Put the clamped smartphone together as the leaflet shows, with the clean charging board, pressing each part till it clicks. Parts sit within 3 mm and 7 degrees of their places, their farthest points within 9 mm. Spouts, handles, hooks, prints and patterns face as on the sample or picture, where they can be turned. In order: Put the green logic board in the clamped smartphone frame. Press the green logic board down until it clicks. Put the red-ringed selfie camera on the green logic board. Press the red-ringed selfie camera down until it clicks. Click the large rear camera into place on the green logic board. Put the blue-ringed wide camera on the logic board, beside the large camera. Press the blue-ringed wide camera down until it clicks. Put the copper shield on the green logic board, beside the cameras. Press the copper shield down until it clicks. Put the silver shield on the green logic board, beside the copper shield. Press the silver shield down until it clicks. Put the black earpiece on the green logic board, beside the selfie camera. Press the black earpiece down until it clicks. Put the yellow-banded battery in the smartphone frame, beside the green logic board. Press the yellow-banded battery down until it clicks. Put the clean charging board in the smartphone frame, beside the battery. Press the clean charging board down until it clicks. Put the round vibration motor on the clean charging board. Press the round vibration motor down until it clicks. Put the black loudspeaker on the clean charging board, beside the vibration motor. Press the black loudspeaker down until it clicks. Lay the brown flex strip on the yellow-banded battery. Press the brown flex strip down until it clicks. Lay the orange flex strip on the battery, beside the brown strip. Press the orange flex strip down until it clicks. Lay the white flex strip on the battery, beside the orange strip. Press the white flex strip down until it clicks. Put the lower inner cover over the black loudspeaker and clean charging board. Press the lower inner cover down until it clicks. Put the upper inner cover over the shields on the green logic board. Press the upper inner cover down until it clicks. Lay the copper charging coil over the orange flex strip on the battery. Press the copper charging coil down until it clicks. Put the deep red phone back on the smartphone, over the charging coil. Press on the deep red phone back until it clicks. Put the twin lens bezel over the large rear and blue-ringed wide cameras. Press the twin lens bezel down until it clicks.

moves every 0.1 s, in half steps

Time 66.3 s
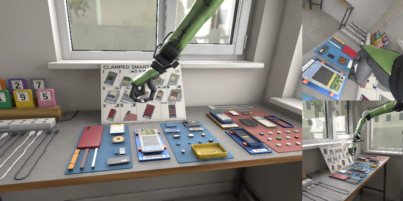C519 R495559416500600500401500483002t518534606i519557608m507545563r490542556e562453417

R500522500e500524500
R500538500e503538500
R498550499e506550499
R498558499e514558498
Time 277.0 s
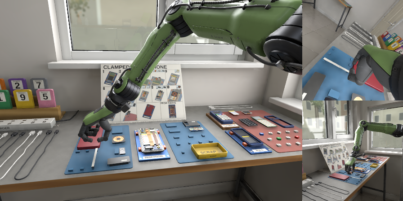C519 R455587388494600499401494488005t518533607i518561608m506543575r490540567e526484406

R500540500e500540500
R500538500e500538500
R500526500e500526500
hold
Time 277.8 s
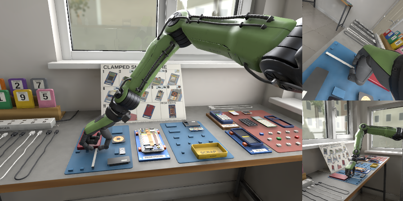C519 R455595388494600499401494488005t518533607i518561608m506543575r490540567e526492406

Rt500505500i500495500
Ri500495500
Ri501495500
Ri501495500
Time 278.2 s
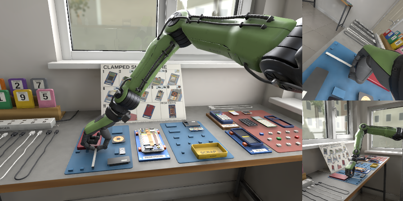C519 R455595388494600499401494488000t518537607i519556608m506543574r490540567e526492406

Rt500501500i501495500
Rt500499499i500498499r500500499
Rt500502497i500497497m500500498r500500497
Rm500500497
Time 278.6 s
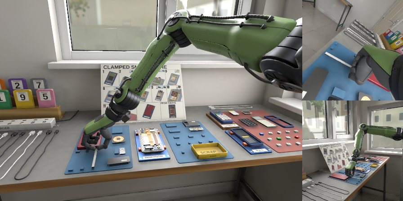C519 R455595388495600499401494488000t518536606i519554608m506543573r490541565e526492406

Rt501505498i501495498m500500497r500500497
Rt501506498i501495498m500500497r500500497
Rm500500497r500500497
Rt501507497i501494497m500500497r500500497
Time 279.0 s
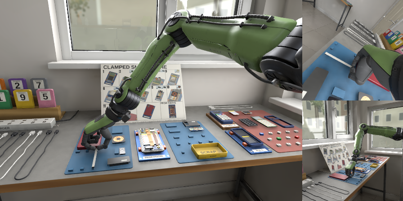C519 R455595388494600499401494488000t518536606i519554608m506543570r490541561e526492406

hold
R500494500m500500497r500501497
R501484498e502486501
R501472498m500500497r500501498e502474501
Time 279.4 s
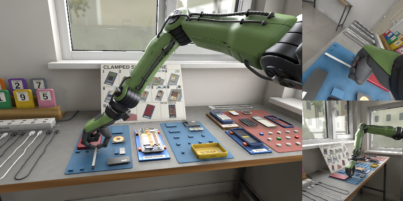C519 R455592388494600499401494488000t518536606i519554609m506543566r490542558e526490406

R500460500e502464501
R500450500i501493496m500501498r500501499e503458502
R500444500e508458506
R503446500e506458505
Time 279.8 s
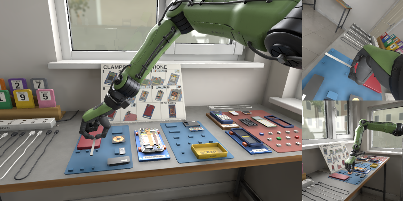C519 R454583388494600498401493488000t518536606i519554608m506544564r490542557e527481406

R504448501m500501499r500501499e505458504
R503450500e502456501
R503448500e502456501
R503450500e502456501
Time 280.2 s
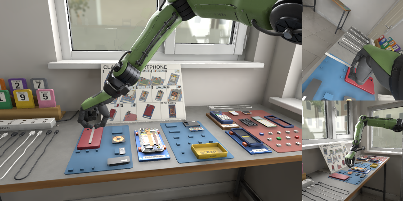C519 R454572388493600498401493488000t518536606i519554608m506545563r490543556e527471407

R504450501e502456501
R504450501e500456500
R504450501e500456500
R503450500e502456501
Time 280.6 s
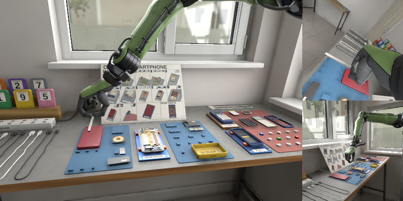C519 R454563388493600498401493488000t518536606i519554608m506545563r490543556e527462407

R503450500e500456500
R503450500e502456501
R504454501e500456500
R504462501e495456496
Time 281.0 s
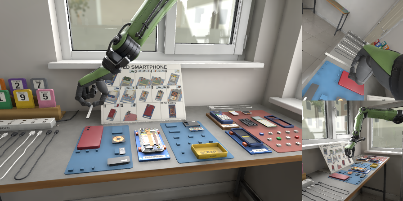C519 R455552388494600498401493488000t518536606i519554608m506545563r490543556e527451406

R503474500e494468495
hold
hold
hold
